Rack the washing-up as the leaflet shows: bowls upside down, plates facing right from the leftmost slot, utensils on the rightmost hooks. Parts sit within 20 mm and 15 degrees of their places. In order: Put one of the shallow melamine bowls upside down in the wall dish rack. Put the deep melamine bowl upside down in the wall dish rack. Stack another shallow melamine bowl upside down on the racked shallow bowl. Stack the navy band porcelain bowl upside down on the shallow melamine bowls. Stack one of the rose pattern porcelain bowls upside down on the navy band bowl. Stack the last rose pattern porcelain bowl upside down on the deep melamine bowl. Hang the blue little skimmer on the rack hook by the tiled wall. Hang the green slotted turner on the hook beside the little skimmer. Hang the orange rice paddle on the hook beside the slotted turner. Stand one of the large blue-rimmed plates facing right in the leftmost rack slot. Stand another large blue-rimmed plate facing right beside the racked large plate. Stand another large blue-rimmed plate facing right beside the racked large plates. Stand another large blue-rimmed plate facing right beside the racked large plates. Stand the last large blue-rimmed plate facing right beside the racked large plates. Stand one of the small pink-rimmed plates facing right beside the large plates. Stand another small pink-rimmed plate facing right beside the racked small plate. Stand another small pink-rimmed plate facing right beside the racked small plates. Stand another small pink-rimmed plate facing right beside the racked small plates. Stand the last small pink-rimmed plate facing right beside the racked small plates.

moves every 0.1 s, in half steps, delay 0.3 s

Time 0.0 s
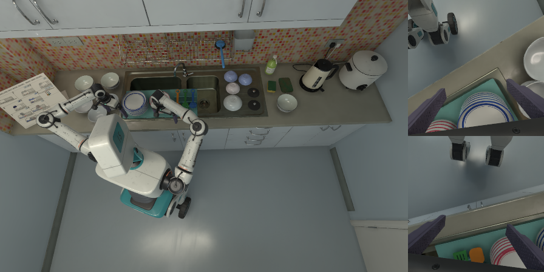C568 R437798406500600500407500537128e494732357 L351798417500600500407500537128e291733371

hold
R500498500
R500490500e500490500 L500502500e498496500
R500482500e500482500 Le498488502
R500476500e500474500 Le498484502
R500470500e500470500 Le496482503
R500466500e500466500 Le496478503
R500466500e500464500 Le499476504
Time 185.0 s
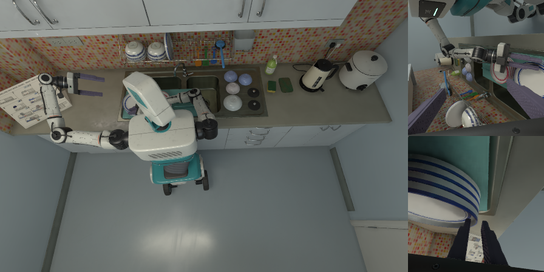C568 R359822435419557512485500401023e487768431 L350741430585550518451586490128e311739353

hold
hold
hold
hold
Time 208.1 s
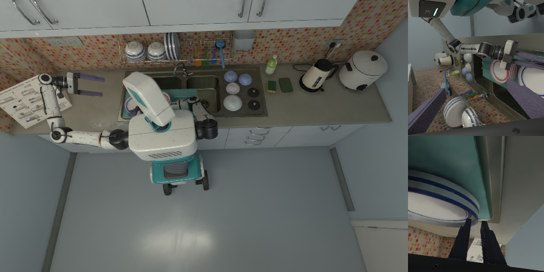C568 R356830436421557521475500403020e484780424 L350741430585550518451586490128e311739353

hold
hold
hold
hold
hold
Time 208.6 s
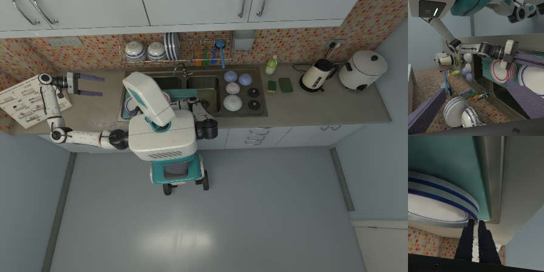C568 R356830436421557521475500403003e484780424 L350741430585550518451586490128e311739353

R500492502
R500482502
R500464500
R500446500
R502426500e506462521
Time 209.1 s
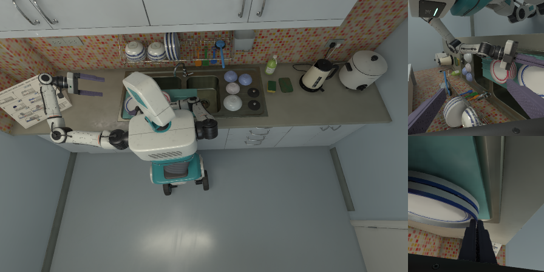C568 R356829436421557521475500403003e484780424 L350741430585550518451586490128e311739353

R509414503501500504500e512458524
R521410506500504510500e534474523
R537408514497506519500e554490519
R554412519496508525500
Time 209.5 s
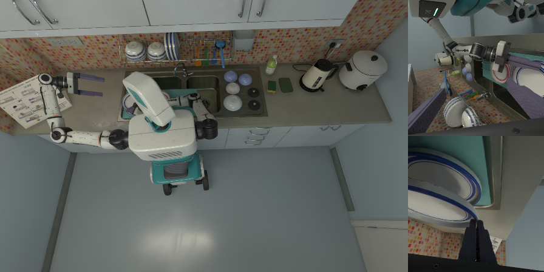C568 R357816436420557521474500403003e485775427 L350741430585550518451587490128e311739353

R567416525495512531500
R573420526496512535500
R575420526496512535500
R577422525496514535500
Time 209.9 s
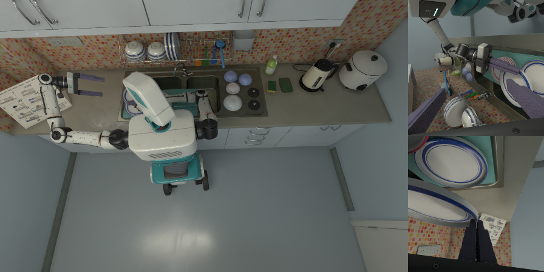C568 R367796440414545524469492405003e497772431 L350741430585550518451587490128e311739353

R578420527496514535500
R578420527496512535500
R578420527494512536500
R580422529494512536500
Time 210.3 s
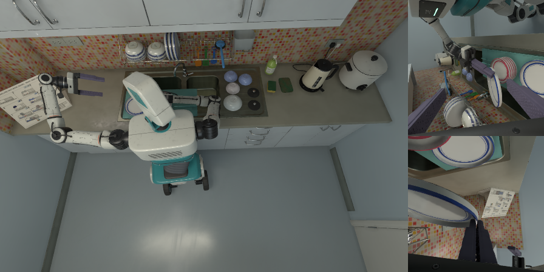C568 R384778445408523532463479409003e517781427 L350741430585550518451587490128e311739353

R584426528494512536500e557530452
R588430528490512538500e554530446
R592434527488510539500e549530443
R594438526488508537500
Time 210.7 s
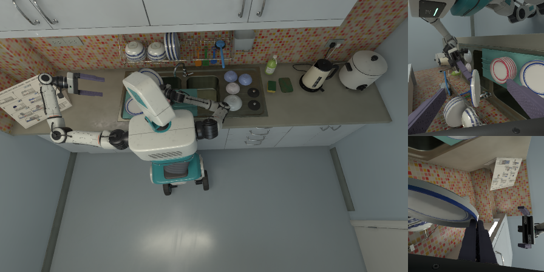C568 R402761452408500540463465414003e531788418 L350741430585550518451587490128e311739353

R594442528488508537500
R596442528488508539500
R598444528486508539500
R598444530486508539500
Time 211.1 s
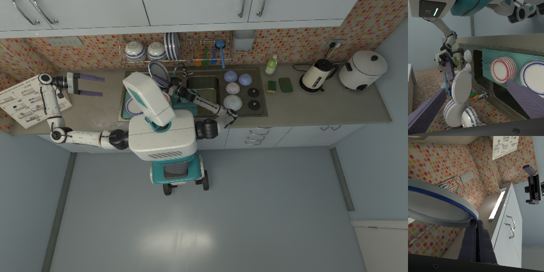C568 R423747458414480547469447421003e544793406 L350741430585550518451587490128e311740353

R596444530486508537500
R590448527488508535500
R577456523489506530500
R556468517492504524500
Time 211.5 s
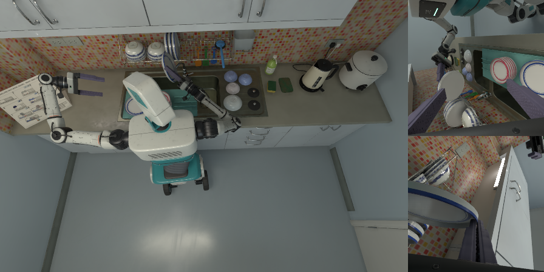C568 R445734464425463555482432429002e550798394 L350741430585550518451587490128e311740353

R534480510496504515500
R515492506499502508500
R505498503
hold
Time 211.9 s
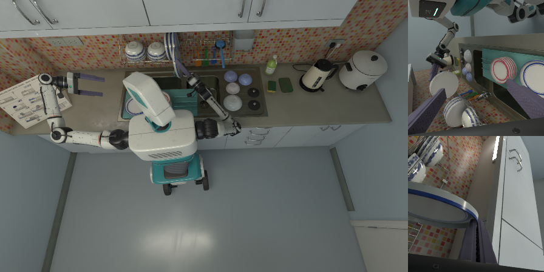C568 R460726468435454561494424435002e550801388 L350741430585550518451586490128e311740353

hold
R499488520498500500500
R497478543
R497470565496500503500
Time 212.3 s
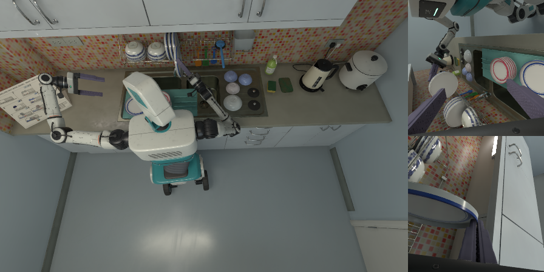C568 R461725469437452561495424436002e549802387 L350741430585550518451586490128e311740353

R499466579492500503500
R498464585490500504500
R497470588488502502500e491452564
R495482588482502501500e490450559
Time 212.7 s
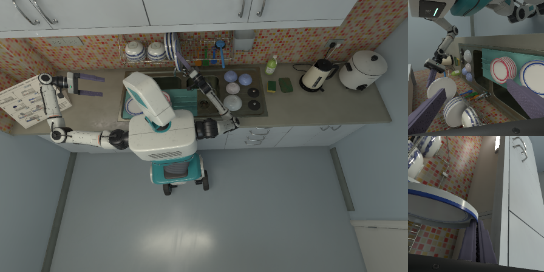C568 R460720480437453562496422438002e547799396 L350741430585550518451586490128e311740353

R497494588478502500500e487454553
R496502586474502500500e484456547
R496508582474502500500
R496516574473502498500
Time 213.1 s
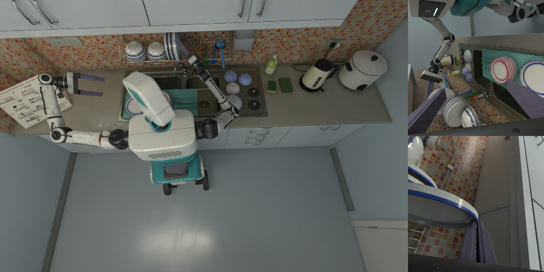C568 R459715499438460568497415448002e545788410 L350741430585550518451586490128e311739353

R499524567473502498500
R500528561474502500500
R502532557474502500500
R502534544478502500500
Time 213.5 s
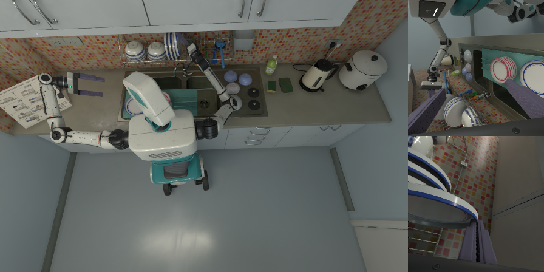C568 R459718517439475575496406466002e542778420 L350741430585550518451586490128e311739353

R501534530484502499500
R501536518486502498500
R502534514490502500500
R501528508494500501500
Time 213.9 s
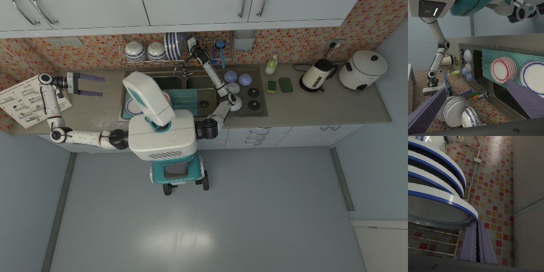C568 R459725528440490579496401484002e539772425 L350741430585550518451586490128e311739353

R501522504496500501518
R502518500
R502512500
hold
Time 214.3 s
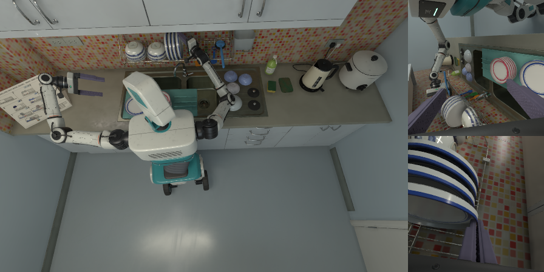C568 R459732531440495580495401491002e538772425 L350741430585550518451586490128e311739353

R500502500
hold
hold
hold
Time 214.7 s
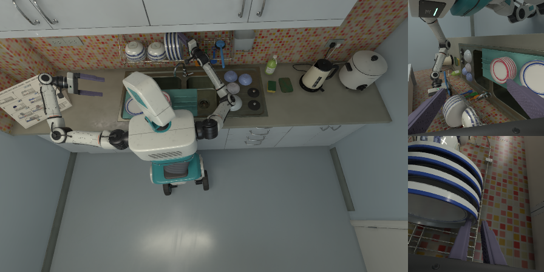C568 R459734531440496580495400491020e539774424 L350741430585550518451586490128e311739353

R506500499
R515500495
R528496485502500500500
R532492472506500499500e541500477
R528484449514498500500e543514466
R517474422522498500500e539530457
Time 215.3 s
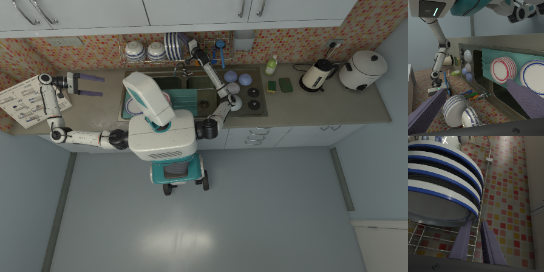C568 R461734531440496580495400491020e540774423 L350741430585550518451586490128e311739353

R505466402530498499500e532542450
R496466391536496498500
R475482393535494490500
R451502401531490480500
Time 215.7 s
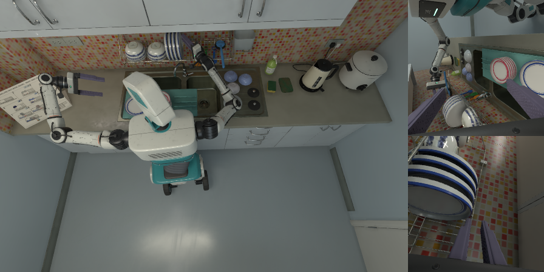C568 R467730519440488579495402481020e549777416 L350741430585550518451587490128e311739353

R426526413529488469500
R410548422525488459500
R402558426523486455500
R400558426523486455500
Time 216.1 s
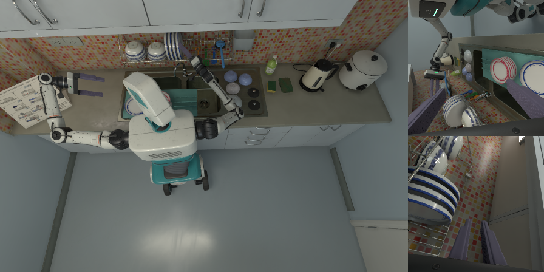C568 R462727496435474571489410457020e553785406 L350741430585550518451586490128e311739353

R402560426523486455500e489476530
R402560426523486455500
R404560427522486454500
R405562429521484456500
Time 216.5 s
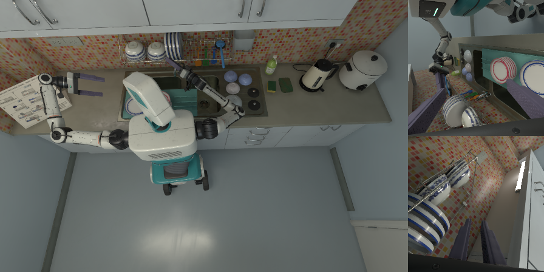C568 R441739479422485560467428439020e553783408 L350741430585550518451586490128e311739353

R406566435519484458500
R407574443516484461500
R406580451512482465500e432482542
R408586459507482468500
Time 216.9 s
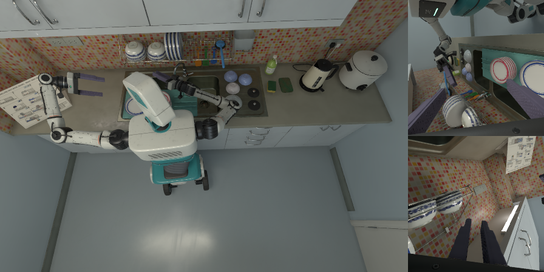C568 R419752463414503551454454424020e545780417 L350741430585550518451586490128e311740353

R408588463505482471500
R408588463505480471500
R410588463505482471500
R410588463505482471500
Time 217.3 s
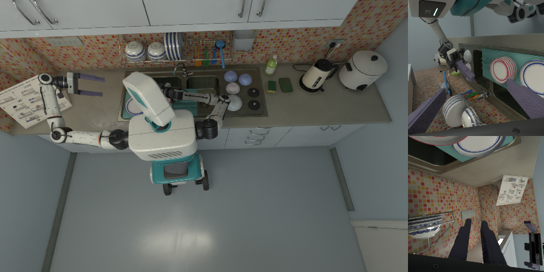C568 R398770452411523541454475415020e529777426 L350741430585550518451586490128e311739353

R410590463507482470500
R415588466505482471500e402470507
R428586470504484475500e413476499
R445584477503488481500e429494490
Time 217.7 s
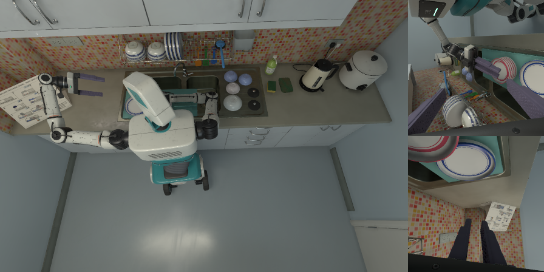C568 R377790443414541530463489408020e509775431 L350741430585550518451586490128e311739353

R471582485502494489500e459514485
R492574491499498496500e485530482
R501556496
R504536499
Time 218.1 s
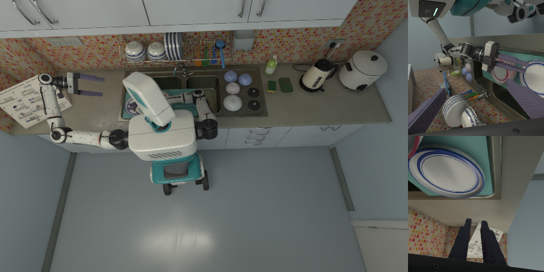C568 R361809436420556522474500404020e490771430 L350741430585550518451586490128e311740353

R502516502500500500500
hold
R500500500
hold
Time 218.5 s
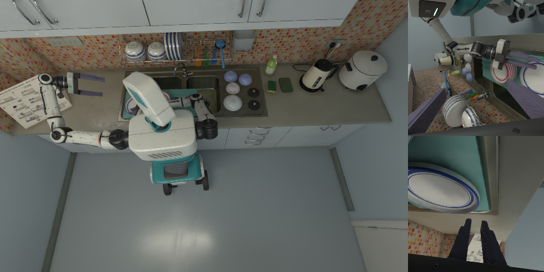C568 R360822435421557521475500403020e489777427 L350741430585550518451586490128e311739353

R500502500
R496508501
R492516501
R487528504
R483536505
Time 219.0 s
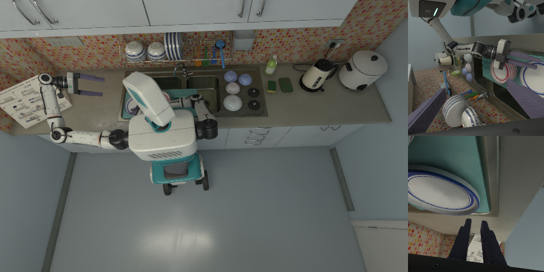C568 R360823435421557521475500403020e489777427 L350741430585550518451586490128e311739353

R484536503
R490530502
R496520501
R500514500
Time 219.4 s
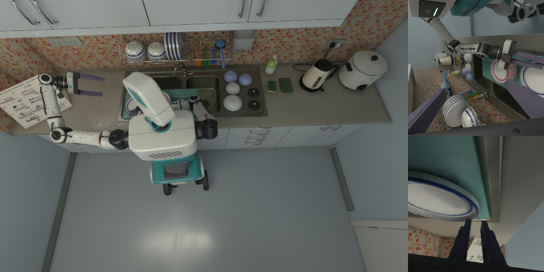C568 R357830436421557521475500403020e486779425 L350741430585550518451586490128e311739353

hold
hold
R500500500500500500480
hold
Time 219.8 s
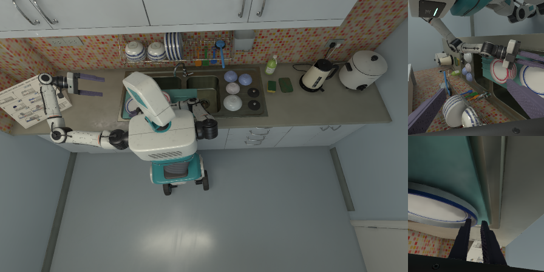C568 R356834436421557521475500403020e484782423 L350741430585550518451586490128e311739353

hold
hold
hold
hold
hold
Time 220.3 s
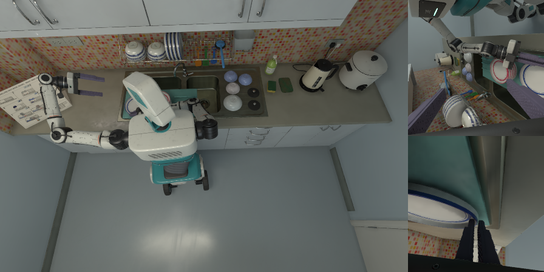C568 R356834436421557521475500403003e484782422 L350741430585550518451586490128e311739353

hold
R500492500
R500482500
R498464500
R500446502
R500426500e502458524
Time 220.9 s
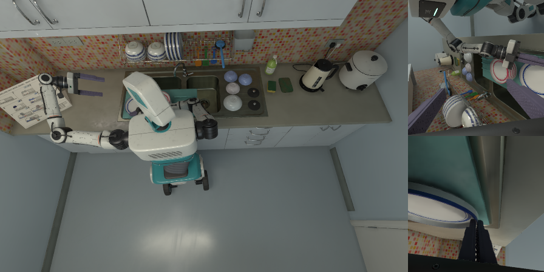C568 R356833436421557520475499403003e484782423 L350741430585550518451586490128e311739353

R502412502e507450527
R513406504499502506500e519460525
R526406510498506513500
R544410519497510519500
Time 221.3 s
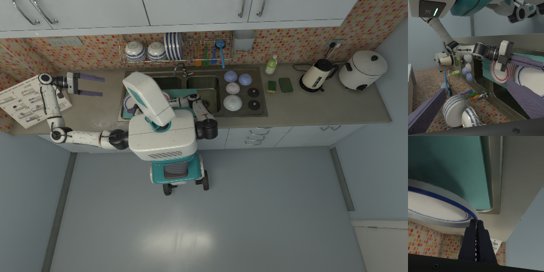C568 R356820436421557521475500403003e485776426 L350741430585550518451587490128e311739353

R559414522494514525500
R568420527493518532500
R572420530494518534500
R576420530494518534500
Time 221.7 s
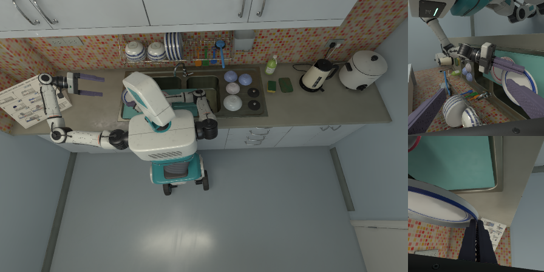C568 R364799439416549524469494405003e493771431 L350741430585550518451587490128e311739353

R576422530494518534500
R576422530494518534500e570538470
R578420529494518534500e563534467
R578422529494520534500e556534462
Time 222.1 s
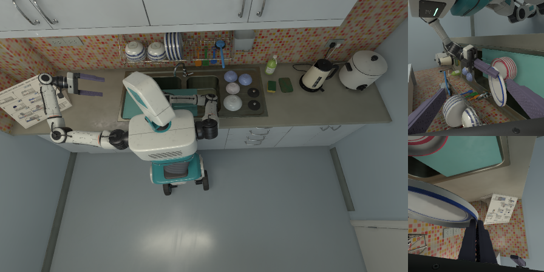C568 R381781445411530534459479411003e511779428 L350741430585550518451587490128e311739353

R580422531494518534500e550534459
R584426530492516534500e551532457
R586434530490514534500e553526456
R590438527490512536500e555522452
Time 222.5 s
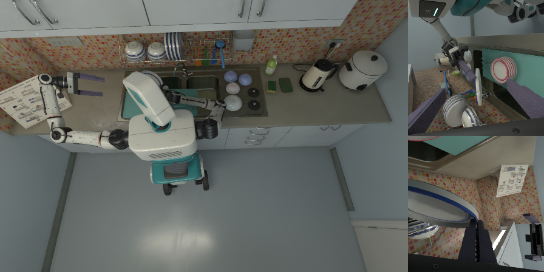C568 R398764452412510546454463419003e526786421 L350741430585550518451587490128e311739353

R594442526490508534500e558518449
R596446528488508535500e556514448
R596448528488508535500
R598446526490508534500
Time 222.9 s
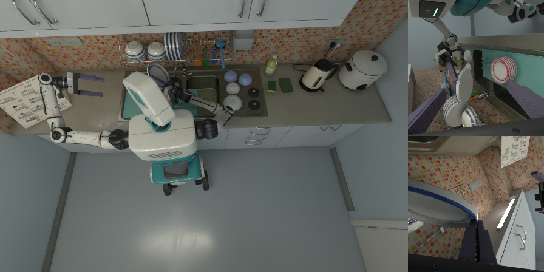C568 R418749458416492554459445427003e538791412 L350741430585550518451587490128e311739353

R598446528488506535500
R598448528488506535500
R596450528488508535500
R590454525489508532500
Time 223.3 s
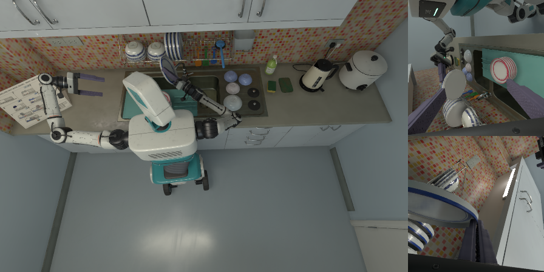C568 R440738464423477560472429436003e550793401 L350741430585550518451587490128e311739353

R577460523491506528500
R556470517493504519500
R534482510496504513500
R515492506
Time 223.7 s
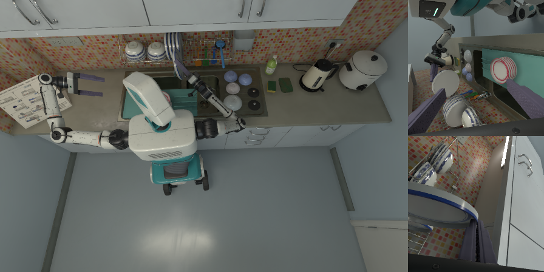C568 R461727469433465565488418444003e556794392 L350741430585550518451587490128e311739353

hold
hold
hold
hold
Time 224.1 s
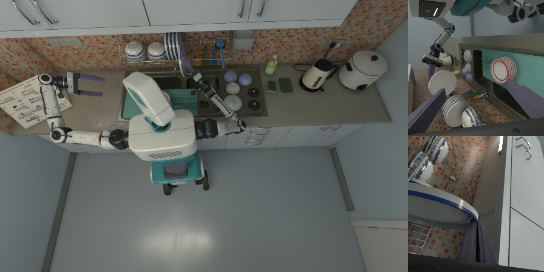C568 R467724471437462568493416447003e557795389 L350741430585550518451586490128e311739353

R499490520500500502500
R499478543499500504500
R497470565497500505500
R497466580497500505500e495456566
R498466585494498503500e497448563
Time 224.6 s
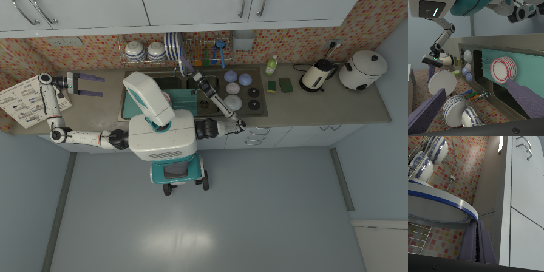C568 R467723473437462568494415447003e556795390 L350741430585550518451586490128e311739353

R498472585492500503500e490452559
R496484584490502502500e486458551
R496500584488502500500
R496508582486500500500
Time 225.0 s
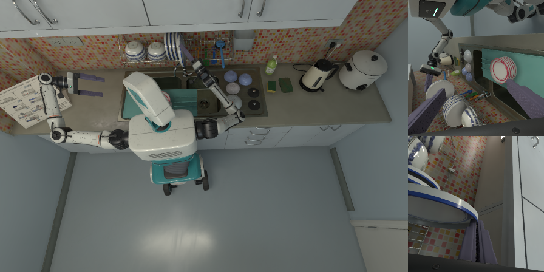C568 R466716490438462569497414450003e554786404 L350741430585550518451586490128e311739353

R497514578482502501500
R500520569478502500500
R501526563475502498500
R502530559475502498500
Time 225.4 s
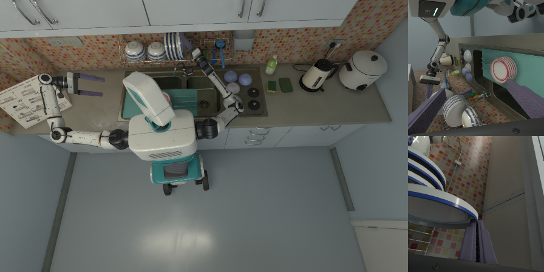C568 R465715509439468572498409458003e551776414 L350741430585550518451586490128e311739353

R501530553476502500500
R501532540480502499500
R502534526484502499500
R503534518488502500500
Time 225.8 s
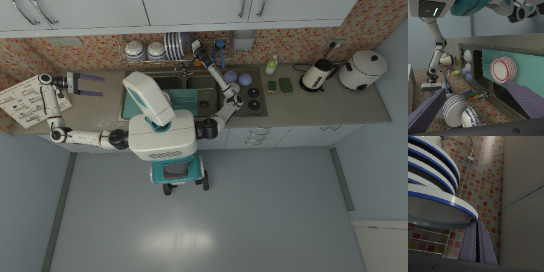C568 R465721523439482577497403475003e549768421 L350741430585550518451586490128e311739353

R502532512490502500500
R501528506
R500522502498500500517
R500516502
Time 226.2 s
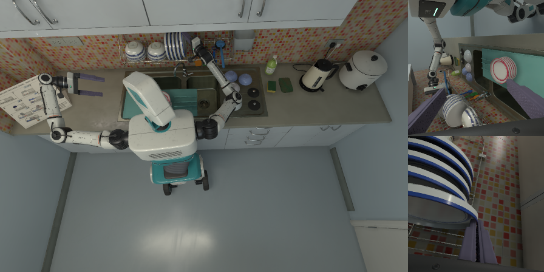C568 R465728530440493580496401488003e547765423 L350741430585550518451586490128e311739353

R500510500
R500504500
R500504500
hold
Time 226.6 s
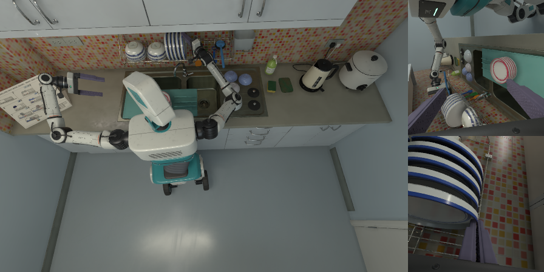C568 R465734531440495580496400491004e547767422 L350741430585550518451586490128e311739353

hold
hold
R508500497
R517500493
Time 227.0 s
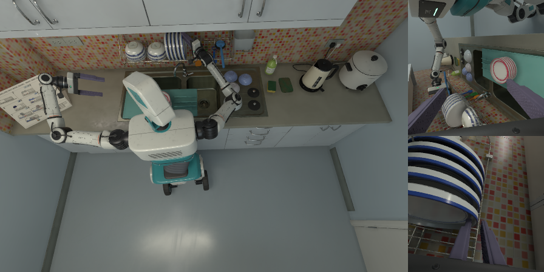C568 R465734531440495580496400491020e547767422 L350741430585550518451586490128e311739353

R526496485502500500500e531490482
R532492472504500499500e538492475
R527480447512498500500
R517470422520498501500
R506464404526498500500
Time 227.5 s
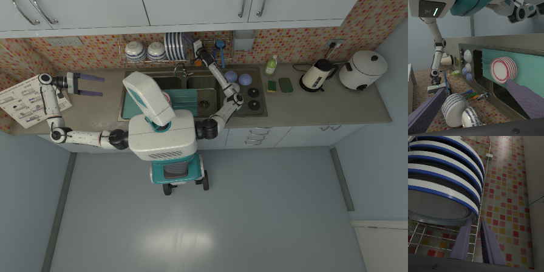C568 R469734529441495580496401491020e551766420 L350741430585550518451586490128e311739353

R492464394528496497500
R470484398528492487500
R445508406528490477500
R420530414529488469500
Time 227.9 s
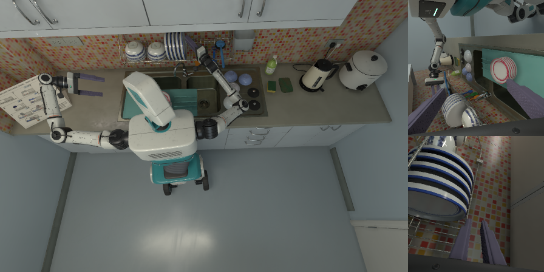C568 R473728513440484578496403477020e559772410 L350741430585550518451587490128e311739353

R403548421528486461500
R398556424527484457500
R398560424525484455500e494476525
R400560424525484455500
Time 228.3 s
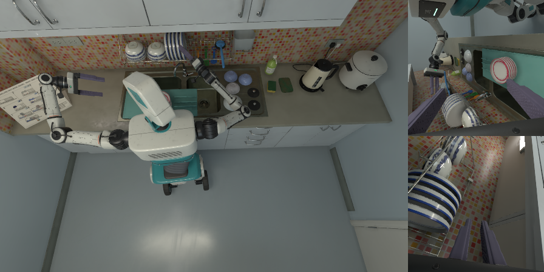C568 R462729492431479570483412456020e561777404 L350741430585550518451586490128e311739353

R402560426525484457500
R402560426525484457500
R406562427525484455503
R421570432523480455500
